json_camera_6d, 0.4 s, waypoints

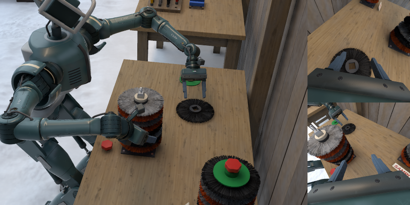R -34 108 1382, 45 18 88, 77 42 -48, 74. L 185 -32 1815, 4 98 -18, -99 2 -11, 74. Base. Camera 1932, 3 -79 -62
{"right": {"position": [-0.034, 0.108, 1.382], "rotation": [0.451, -0.891, -0.044, 0.773, 0.415, -0.479], "gripper": 0.074}, "left": {"position": [0.185, -0.032, 1.815], "rotation": [0.108, -0.185, -0.977, -0.993, 0.021, -0.114], "gripper": 0.074}, "base": [0.000, 0.000, 0.000]}

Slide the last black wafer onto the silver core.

{"right": {"position": [-0.034, 0.108, 1.383], "rotation": [0.451, -0.891, -0.044, 0.773, 0.415, -0.479], "gripper": 0.074}, "left": {"position": [0.196, -0.017, 1.839], "rotation": [0.181, -0.189, -0.965, -0.976, 0.088, -0.200], "gripper": 0.074}, "base": [0.000, 0.000, 0.000]}
